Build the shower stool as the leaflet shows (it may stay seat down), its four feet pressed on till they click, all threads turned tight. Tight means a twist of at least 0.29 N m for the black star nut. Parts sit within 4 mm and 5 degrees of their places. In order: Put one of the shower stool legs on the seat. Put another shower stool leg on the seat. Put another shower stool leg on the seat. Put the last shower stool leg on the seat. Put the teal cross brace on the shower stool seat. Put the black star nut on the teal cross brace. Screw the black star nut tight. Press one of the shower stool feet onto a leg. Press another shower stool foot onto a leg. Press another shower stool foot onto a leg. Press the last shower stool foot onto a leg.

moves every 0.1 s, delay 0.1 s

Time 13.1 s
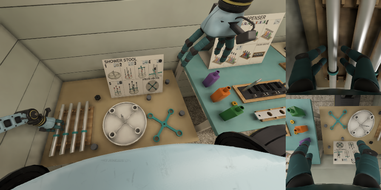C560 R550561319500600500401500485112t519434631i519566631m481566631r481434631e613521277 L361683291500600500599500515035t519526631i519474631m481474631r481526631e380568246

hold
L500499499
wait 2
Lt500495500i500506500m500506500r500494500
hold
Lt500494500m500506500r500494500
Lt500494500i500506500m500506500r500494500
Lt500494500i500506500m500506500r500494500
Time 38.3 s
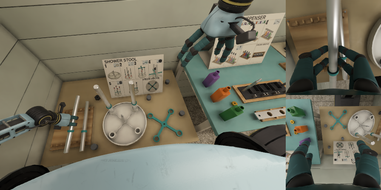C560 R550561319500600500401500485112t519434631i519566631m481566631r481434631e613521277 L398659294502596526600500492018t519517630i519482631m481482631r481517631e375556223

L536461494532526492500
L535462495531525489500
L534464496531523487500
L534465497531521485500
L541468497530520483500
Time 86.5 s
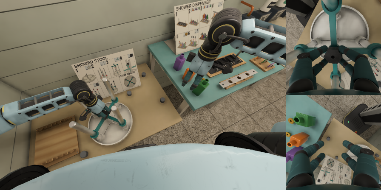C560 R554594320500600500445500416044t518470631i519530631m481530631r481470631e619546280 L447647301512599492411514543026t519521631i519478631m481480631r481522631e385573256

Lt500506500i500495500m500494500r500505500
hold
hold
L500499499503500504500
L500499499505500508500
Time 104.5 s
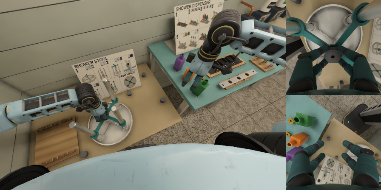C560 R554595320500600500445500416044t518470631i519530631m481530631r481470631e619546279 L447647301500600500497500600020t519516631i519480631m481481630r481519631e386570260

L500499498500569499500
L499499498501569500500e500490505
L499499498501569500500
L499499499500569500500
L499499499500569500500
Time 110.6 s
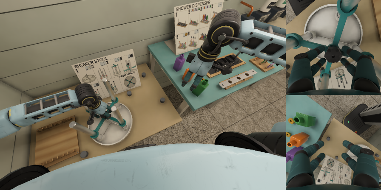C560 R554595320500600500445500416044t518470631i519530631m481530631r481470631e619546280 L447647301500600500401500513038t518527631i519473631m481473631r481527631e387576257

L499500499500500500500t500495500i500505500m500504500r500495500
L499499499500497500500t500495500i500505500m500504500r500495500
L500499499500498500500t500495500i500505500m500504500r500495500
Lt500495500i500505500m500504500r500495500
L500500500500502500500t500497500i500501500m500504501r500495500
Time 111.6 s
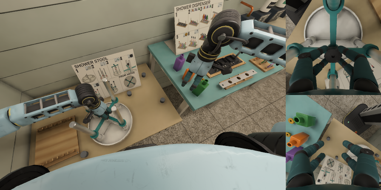C560 R554595320500600500445500416044t518470631i519530631m481530631r481470631e619546280 L447648301500600500416500555021t519517631i519479631m481482631r481519631e386574258

L500499499500569500500m500519492
L500499499500569500500
L500499499500569500500e499491505
L499499499500569500500
L499499499500569500500
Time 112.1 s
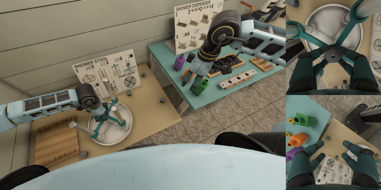C560 R554595320500600500445500416044t518470631i519530631m481530631r481470631e619546279 L447648301500600500505500600021t519517630i519480631m481482630r481519631e386571260

L499499499500569500500
L499499499500569500500
L499499499500569499500e500490505
L499499499500569499500
L499499499501568500500
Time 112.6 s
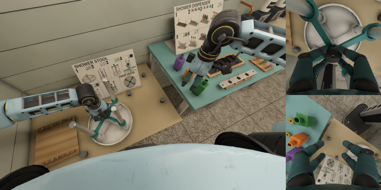C560 R554595320500600500445500416044t518470631i519530631m481530631r481470631e619546280 L447648301500600499589500545021t519517630i519480631m481482630r481519631e386567262

L499499499501568500500
L499499500501569500500
L499499500500569500500
L499499500500569500500e501490506
L499499500500569500500
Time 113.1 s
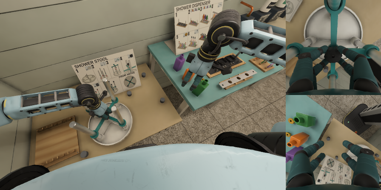C560 R554595320500600500445500416044t518470631i519530631m481530631r481470631e619546280 L447648301500600500584500446021t519517630i519480631m481482630r481519631e386565263

L499499500500569500500
L499499500500569500500
L499499500500569500500t500488495r500476489
L500499500500569500500
L500499500500567500500e502492505
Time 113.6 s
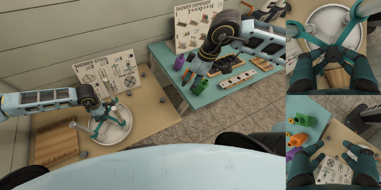C560 R554595320500600500445500416044t518470631i519530631m481530631r481470631e619546280 L447648301500600500494500400021t519517630i519480631m481482630r481519631e387561265

L500499500500556500500
L500499500500543500500
L500499500500525500500
L500499500500512500500
hold
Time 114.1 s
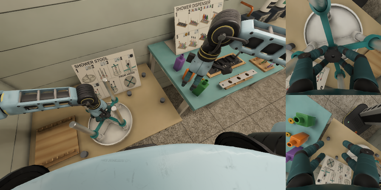C560 R554595320500600500445500416044t518470631i519530631m481530631r481470631e619546280 L447648301500600500439500421021t519517630i519480631m481482630r481519631e387559266

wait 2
L500499500500499500500t500491497i500519493m500514495r500481493
L500499500500498500500t500497499i500507498m500505499r500494498
L500499500500497500500t500501500i500499500m500499500r500501500
L500499499500496500500t500503500i500497500m500497500r500503500
Lt500504500i500495500m500495500r500504500
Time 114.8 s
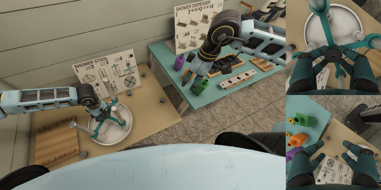C560 R554595320500600500445500416044t518470631i519530631m481530631r481470631e619546280 L447648301500600500440500420024t519519631i519479631m481481631r481521631e387559266

L500499499500493500500t500508500i500492500m500492500r500507500
L500500499500476500500i500495500
L500500499500455500500r500504500
L500500499500440500500e499504498
L500499499500435500500
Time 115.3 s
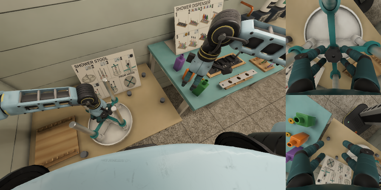C560 R554595320500600500445500416044t518470631i519530631m481530631r481470631e619546280 L447648301500600500472500404039t519527631i519472631m481473631r481528631e387561265

L500500499500434500500
L500500499500434500500
L499500499501434500500i500501500
L500499499501434500500
L500499499500434500500
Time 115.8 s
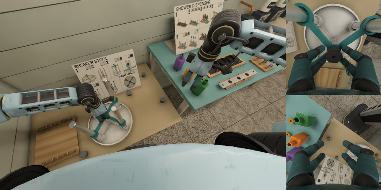C560 R554595320500600500445500416044t518470631i519530631m481530631r481470631e619546279 L447648301500600500566500425039t519528631i519472631m481472631r481528631e386564263

L500500499500434500500e500505498
L500500499500433500500
L500500499500433500500
L500500499500434500500
L499500499500434500500
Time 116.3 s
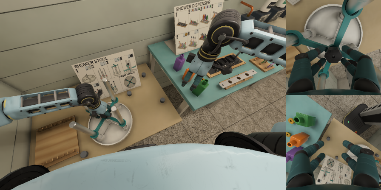C560 R554595320500600500445500416044t518470631i519530631m481530631r481470631e619546279 L447648301500600500599500517039t519528631i519473631m481472631r481528631e386567262

L500499499500434501500
L500499499500434500500e500504498
L500500499500434500500
L500500499500434500500
L500500499500434500500
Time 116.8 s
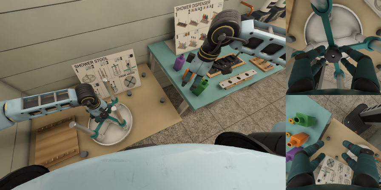C560 R554595320500600500445500416044t518470631i519530631m481530631r481470631e619546280 L447648301501600500539500592039t519528631i519473631m481472631r481528631e386570260

L500500499500434500500
L500500499500433501500
L500499499500433500500
L500499499500434500500e501506498
L500500499500434500500
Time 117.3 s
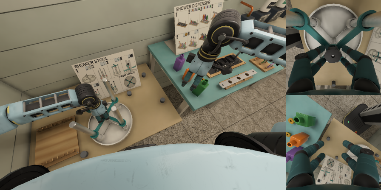C560 R554595320500600500445500416044t518470631i519530631m481530631r481470631e619546280 L447648301500600500442500582039t519528631i519473631m481472631r481528631e386573258

L500500499500434500500
L500500499500437500500
L500499499500456500500
hold
L500500499500493500500
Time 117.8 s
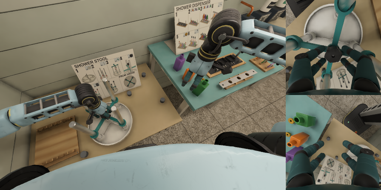C560 R554595320500600500445500416044t518470631i519530631m481530631r481470631e619546280 L447647301500600500400500509039t519528631i519473631m481472631r481528631e387576257

hold
hold
L499500499500501500500t500496501i500506500m500505501r500494500
L499500499500502500500
L499500499500498500500t499496500i500506500m500505500
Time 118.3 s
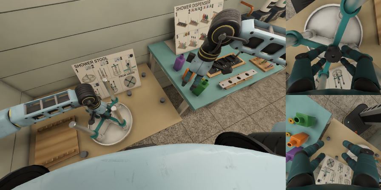C560 R554595320500600500445500416044t518470631i519530631m481530631r481470631e619546280 L447648301500600500400500507032t519525631i519476631m481475631r481524631e387576257

L500500499500495500500t499494500i500506500m500506500r500494500
Lt500494500i500501500m500506500r500494500
Lt500495500m500506500r500494500
L499500499500501500500t500499499i500504499m500503499r500498499
L500500499500506500500t500494497i500513496m500511496r500490496
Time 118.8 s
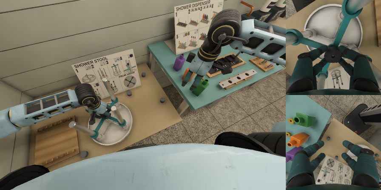C560 R554595320500600500445500416044t518470631i519530631m481530631r481470631e619546280 L447648301500600500400500503025t518520631i519479632m481479632r481519632e387576257

L500500499500526500500t500488495i500522492m500520492r500482492
L500499499501547500500t500485494i500526489m500524489r500477490e499492504
L500499499501562500500t500486495m500523490r500477490
L499499499500567500500
L499499499500568500500i500524490
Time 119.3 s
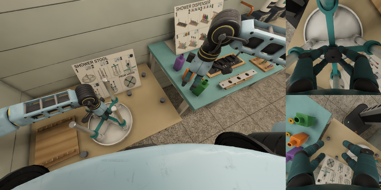C560 R554595320500600500445500416044t518470631i519530631m481530631r481470631e619546280 L447648301500600500423500564021t519518630i519480631m481481631r481519631e386574258

L499499499500567500500
L499499499500561500500
L499499499500554500500e500492505
L499499499500549500500
L499499499501547500500
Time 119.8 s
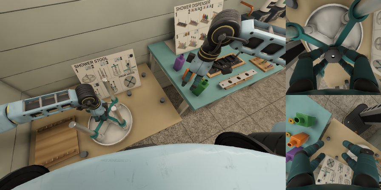C560 R554595320500600500445500416044t518470631i519530631m481530631r481470631e619546279 L447648301500600500502500600021t519518630i519480631m481481631r481519631e386571259

L499499499501546500500
L499499499500545500500
L499499499500545500500
L499499499500546500500
L499499499500546500500e500493504
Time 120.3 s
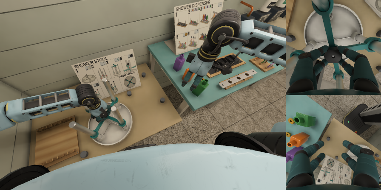C560 R554595320500600500445500416044t518470631i519530631m481530631r481470631e619546279 L447648301500600500566500575021t519518630i519480631m481482631r481519631e386569260

L499499499500546500500t500488496i500525489
L499499499500546500500
L499499499500546500500
L499499499500546499500
L499499499500546499500
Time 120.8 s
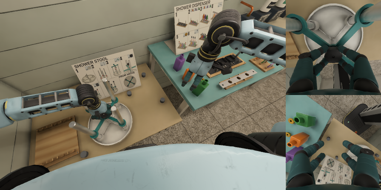C560 R554595320500600500445500416044t518470631i519530631m481530631r481470631e619546280 L447648301500600500599500515021t519518630i519481631m481482631r481519631e386567262

L499499500500545500500
L499499500500545500500e501493505
L499499500500546500500
L499499500500546500500
L500499499500546500500
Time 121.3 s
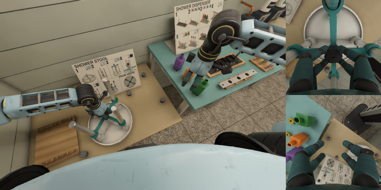C560 R554595320500600500445500416044t518470631i519530631m481530631r481470631e619546280 L447648301500600500585500448021t519518630i519481631m481482631r481519631e386564263

L500499499500546500500
L500499499500546500500
L500499499500546500500
L500499499500545500500i501524489m501521491r501476489e501492504
L500499499500545500500
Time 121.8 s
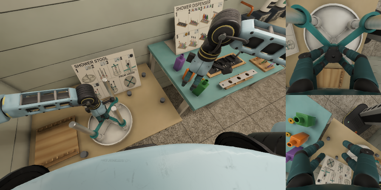C560 R554595320500600500445500416044t518470631i519530631m481530631r481470631e619546279 L447648301500600500532500405021t519518630i519481631m481482631r481519631e387562264

L500499499500546500500
L500499499500546500500
L500499499500546500500
L500499499500545500500
L500499499500541500500
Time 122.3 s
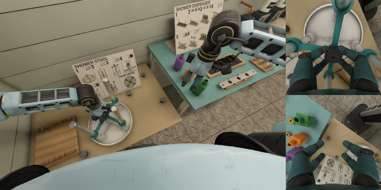C560 R554595320500600500445500416044t518470631i519530631m481530631r481470631e619546279 L447649301500600500464500407021t519518630i519480631m481482631r481519631e387560265

L500499499500534500500
L500499499500522500500
hold
hold
Lt499489496i501525489m501520491r501476489
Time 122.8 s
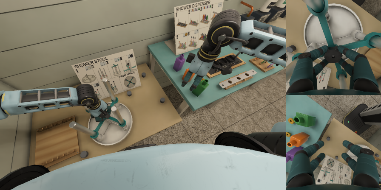C560 R554595320500600500445500416044t518470631i519530631m481530631r481470631e619546279 L447649301500600500437500422021t519517630i519480631m481483631r481519631e387560266

Li501525489m501520491r501476489
Li501525489m501520491r501476489
Li501525489m501520491r501476489
Li501525489m501520491r501476489
L500498499i501525489m501520491r501476489
Li501525489m501520491r501476489
Li501526489m501520491r501475489
Li501526489m502520491r501475489
Li502525489m502520491r502476489
Li502525489m502520491r502476489
Lt500494498i501513495m501510496r501487495
L500498499500500500500t500499500i500501500m500499500r500499500
L500498499500499500500t500502500i500498500m500498500r500502500
L500498499501498500500t500504500i500496500m500496500r500504500
L500499499501497500500t500508500i500493500m500492500r500507500
L500500499500497500500t500509500m500492500r500507499
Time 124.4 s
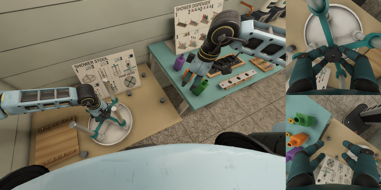C560 R554595320500600500445500416044t518470631i519530631m481530631r481470631e619546279 L447648301500600500439500421030t519522630i519476631m481478631r481524631e387559266

L500500499500486500500t500506501i500497500r500504500
L500500499500465500500e500502500
L499500499500447500500m500499500
L499499499500437500500
L499499499500434500500
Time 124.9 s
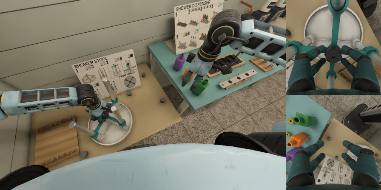C560 R554595320500600500445500416044t518470631i519530631m481530631r481470631e619546280 L447648301500600500488500401039t519528631i519472631m481472631r481528631e387560265

L500500499500434500500
L500500499500434500500e499506497
L500500499500434500500
L500499499500434500500
L500500499501433500500
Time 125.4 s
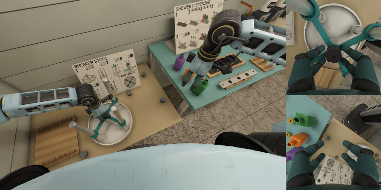C560 R554595320500600500445500416044t518470631i519530631m481530631r481470631e619546280 L447648301500600500578500437039t519528631i519472631m481472631r481528631e387564263

L500500499501433500500
L500500499500434500500e500506497
L500499499500434500500
L500499499500434500500
L500500499500434500500
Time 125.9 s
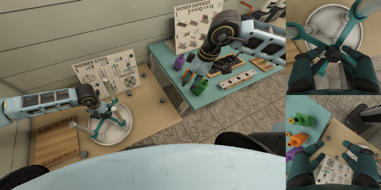C560 R554595320500600500445500416044t518470631i519530631m481530631r481470631e619546280 L447648301500600500595500532039t519528631i519472631m481472631r481528631e386567261

L500500499500434500500
L500500499500434500500e500505498
L500500498500434500500
L500499499500434500500
L500499499500433500500
